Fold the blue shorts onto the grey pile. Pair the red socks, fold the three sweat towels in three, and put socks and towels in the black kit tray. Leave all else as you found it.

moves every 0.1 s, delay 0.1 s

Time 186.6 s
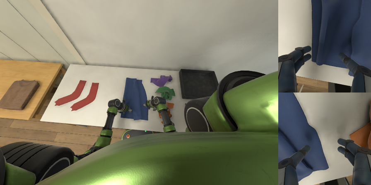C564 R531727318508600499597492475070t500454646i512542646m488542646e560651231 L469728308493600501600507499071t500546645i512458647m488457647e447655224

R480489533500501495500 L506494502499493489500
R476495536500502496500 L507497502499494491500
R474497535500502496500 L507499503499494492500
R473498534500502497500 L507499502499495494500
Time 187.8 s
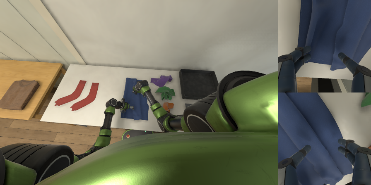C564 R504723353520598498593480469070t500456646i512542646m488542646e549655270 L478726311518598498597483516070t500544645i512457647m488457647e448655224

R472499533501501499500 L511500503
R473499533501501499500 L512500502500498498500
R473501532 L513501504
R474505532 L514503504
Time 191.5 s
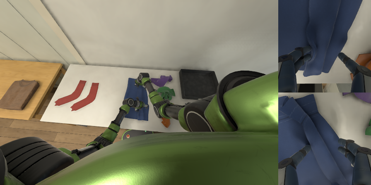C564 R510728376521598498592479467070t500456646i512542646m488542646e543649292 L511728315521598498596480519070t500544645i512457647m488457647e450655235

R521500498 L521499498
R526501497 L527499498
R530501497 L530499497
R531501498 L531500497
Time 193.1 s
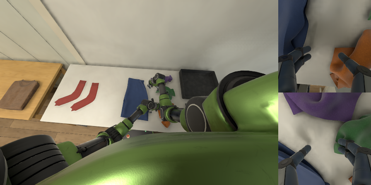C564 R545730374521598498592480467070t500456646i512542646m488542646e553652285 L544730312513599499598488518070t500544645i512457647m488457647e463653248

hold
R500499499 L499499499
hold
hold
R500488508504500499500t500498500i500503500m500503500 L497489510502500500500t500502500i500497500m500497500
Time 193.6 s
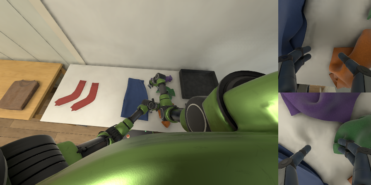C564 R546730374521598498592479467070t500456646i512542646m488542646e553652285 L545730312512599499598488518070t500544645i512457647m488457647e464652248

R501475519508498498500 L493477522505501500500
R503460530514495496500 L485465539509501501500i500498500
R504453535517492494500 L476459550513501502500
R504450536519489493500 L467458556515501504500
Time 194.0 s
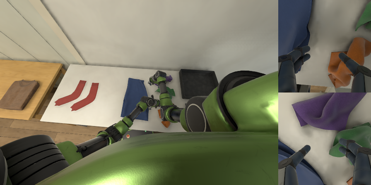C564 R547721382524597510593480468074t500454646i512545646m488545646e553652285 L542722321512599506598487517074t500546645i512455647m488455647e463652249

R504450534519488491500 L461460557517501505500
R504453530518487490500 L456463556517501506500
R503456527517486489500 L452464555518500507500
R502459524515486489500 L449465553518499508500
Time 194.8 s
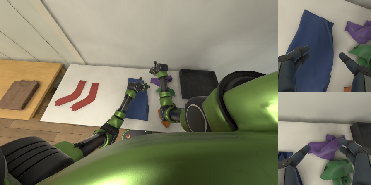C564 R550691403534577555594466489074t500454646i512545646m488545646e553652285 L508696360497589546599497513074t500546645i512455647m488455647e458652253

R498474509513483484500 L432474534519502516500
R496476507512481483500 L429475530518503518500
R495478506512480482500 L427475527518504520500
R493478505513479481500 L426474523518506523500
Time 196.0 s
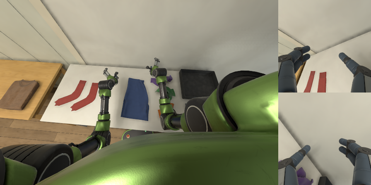C564 R537668408500522598535408521074t500454646i512545646m488545646e553655273 L439668382468526591566575501074t500546645i512455647m488455647e448654246

R466500489509470472500 L492492499504522535500
R463503487508469472500 L499495497502523534500
R462504485508469472500 L503498495501524533500
R461506482508469473500 L506501494500524533500
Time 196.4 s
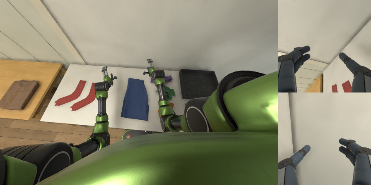C564 R524668405471517594494401516074t500454646i512545646m488545646e553655270 L436666382486512598528596492074t500546645i512455647m488455647e447655243

R464508481508471475500 L507503493500523531500
R475506485505479483500 L506503495500517521500
R488503492503489491500 L504502497500509511500
R496500497
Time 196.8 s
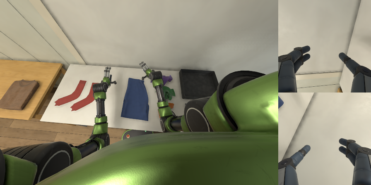C564 R512671399448520583465406501074t500454646i512545646m488545646e553655269 L439667380507511599493599489074t500546645i512455647m488455647e447655242

L500499499
hold
R498500497500499499500 L500499498500501501500
R488504490502490492500 L504504495499508510500
R477509482505479483500 L508508492498516520500
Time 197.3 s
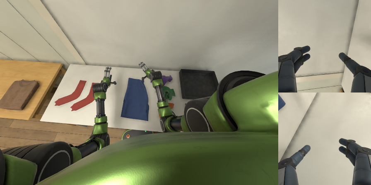C564 R512671399447520582464407500074t500454646i512545646m488545646e553655269 L439667380509512599491599489074t500546645i512455647m488455647e447655241

R470513475507472477500 L510513488497523527500
R469515472507469474500 L511515485497526530500
R471517470507468473500 L511518483496527531500
R474518470508468473500 L511519481496528531500
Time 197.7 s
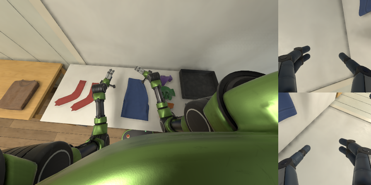C564 R502676391431530566446418481074t500454646i512545646m488545646e553655268 L442671377527520594461592492074t500546645i512455647m488455647e447655240

R478519469508468474500 L509521480495528531500
R482520469507469474500 L508523478494528530500
R485521469507469474500 L507524477494528530500
R488521469507469474500 L507525476494529530500
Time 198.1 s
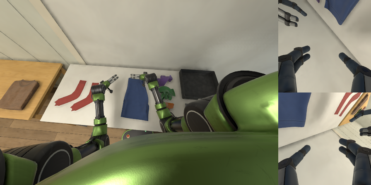C564 R494683380423549541436442450074t500454646i512545646m488545646e552655267 L446679370546539580430571506074t500546645i512455647m488455647e447655239

R492521470506469474500 L507525475494529529500
R495521471506470475500 L507525475493530529500
R498521473506471475500 L506524474492530528500
R500520474506471475500 L506524474492531528500
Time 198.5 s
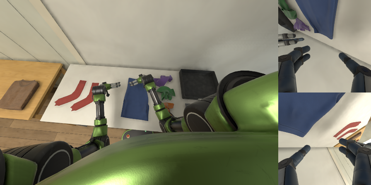C564 R490691369431570518445466424074t500454646i512545646m488545646e552655266 L449688361553562558415544530074t500546645i512455647m488455647e447655238

R502519476506471476500 L505522475492531528500
R503518477506471476500 L505521475493531527500
R504516479505471477500 L504519476493531527500
R505515481505471477500 L503518477493532526500
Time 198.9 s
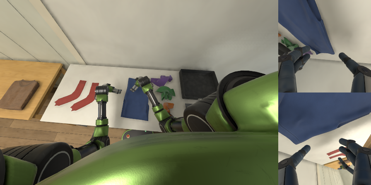C564 R491699360452587503468486406074t500454646i512545646m488545646e552655265 L451697352544584532421519558074t500546645i512455647m488455647e447655238

R506513483505472477500 L502515479492532526500
R507511485506472478500 L502513481493531526500
R507508488506475480500 L501510484493529524500
R506506491505478482500 L501507487494526521500
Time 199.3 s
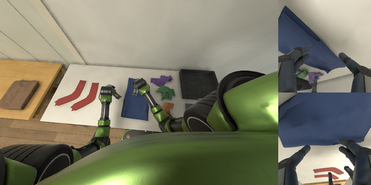C564 R494704354478598497500497400074t500454646i512545646m488545646e552655265 L451703344523597510445504584074t500546645i512455647m488455647e448655237

R504504493504483486500 L501504490495521516500
R503503495503487490500 L501503493497515512500
R501501497501492494500 L500502496499509506500
hold
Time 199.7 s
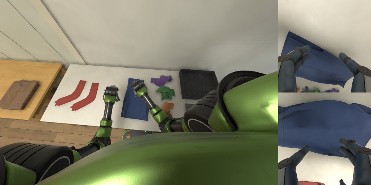C564 R496706352497600500523500403074t500454646i512545646m488545646e551655264 L451706340502600500470500595074t500546645i512455647m488455647e449655237

hold
L500499499500500500500
hold
B500501499
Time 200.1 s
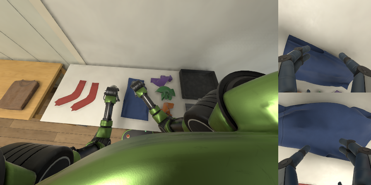C564 R496706352500600500526500404074t500454646i512545646m488545646e551655265 L451706340500600500473500596074t500546645i512455647m488455647e449655236

B500505491
B501512477
B502519461
B504526447
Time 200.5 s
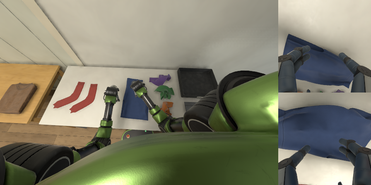C564 R495706352499600499526500404074t500454646i512545646m488545646e550655265 L450706340500600500473500596074t500546645i512455647m488455647e448655236

B504531438
B505533433
B505533432
B505531436
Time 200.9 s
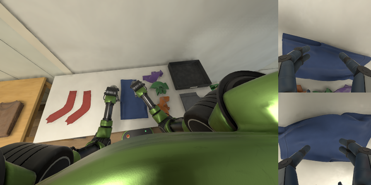C564 R496706352500600500526500404074t500454646i512545646m488545646e552655267 L451706340500600500473500596074t500546645i512455647m488455647e450655236

B503527444
B502521457
B502514472
B501506488
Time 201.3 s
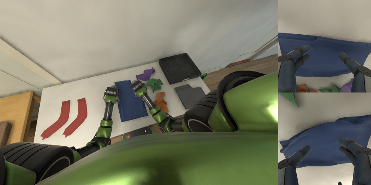C564 R496706352500600500526500404074t500454646i512545646m488545646e552655265 L451706340500600500473500596074t500546645i512455647m488455647e450655236

hold
hold
hold
hold
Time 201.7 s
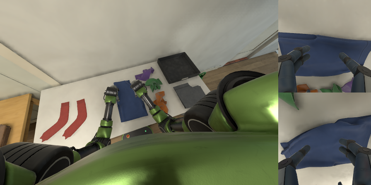C564 R496706352500600500526500404074t500454646i512545646m488545646e551655265 L451706340500600500473500596074t500546645i512455647m488455647e448655236

hold
R499505499 L500506499
R500512500 L501512500
R502521500 L502520501
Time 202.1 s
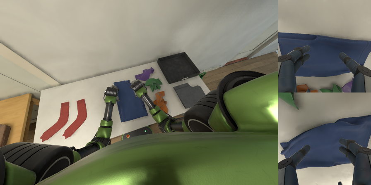C564 R496707352500600500526500404074t500454646i512545646m488545646e551655265 L451707340500600500473500596074t500546645i512455647m488455647e449655237

R502526501 L502526502
R502530501 L502530502500501500500
R501531501 L502531502
R501531501501501500500 L502531502
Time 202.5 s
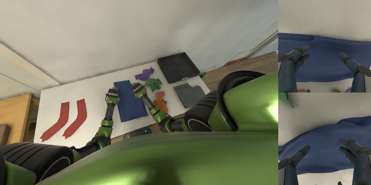C564 R496716352500600499526499404074t500454646i512545646m488545646e551655265 L451716341500600500474500596074t500546645i512455647m488455647e448655237

R501530501 L502530501
R501528501 L502528501501501500500
R501524501 L502525501
R501519500 L502519501
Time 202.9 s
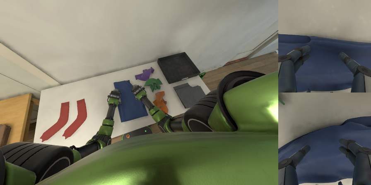C564 R497727353500600500525500403074t500454646i512545646m488545646e550655266 L452727341500600500474500597074t500546645i512455647m488455647e449655240

R500514500 L501514500
L501508500
R500503499
L500500500500500500500
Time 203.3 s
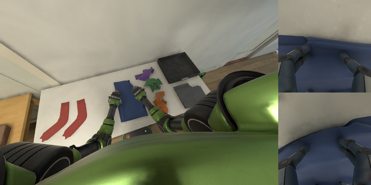C564 R496732353500600500525500403074t500454646i512545646m488545646e549655267 L452732342500600500475500597074t500546645i512455647m488455647e449655241

L500499499
hold
hold
hold
L501499500
R501500499
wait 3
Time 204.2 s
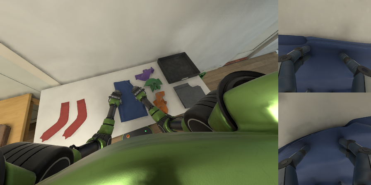C564 R497732353500600500525500403074t500454646i512545646m488545646e549655267 L452732342500600500475500597074t500546645i512455647m488455647e449655241

hold
R500501500 L501500499
R500502500 L501502499
R500503500 L500503499
R501504499 L500504499
R501504499 L500504499
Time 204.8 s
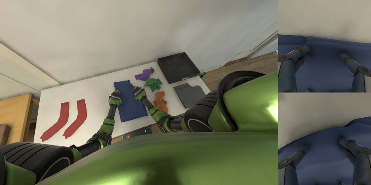C564 R497733353500600500525500403074t500454646i512545646m488545646e549655268 L453733342500600500475500597074t500546645i512455647m488455647e449655242

R501504499 L500504499
R500504499 L500503499
R500504499 L500503499
R500504499
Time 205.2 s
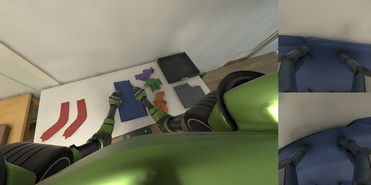C564 R497734353500600500525500403074t500454646i512545646m488545646e549655268 L453734342500600500475500597074t500546645i512455647m488455647e449655242

L500502499
Rm500501501
Ri500500501 L500503499i500499500
Rt500499500
Ri500500501
